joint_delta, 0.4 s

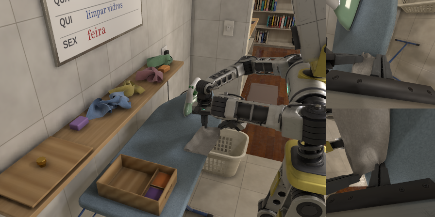R joints 68 43 -85 99 -104 85 -36, 423 -180 906, -7 1 -100, 100 5 -7, 2. L joints 80 -21 -120 91 -147 73 -140, 344 -202 902, 62 -29 -73, -76 -3 -64, 2. Torso joints 486. Base. Camera 236 941 1653, 30 -81 -50, -94 -33 -2

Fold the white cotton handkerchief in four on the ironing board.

R497535503504508496470501 L493492516466516443475501
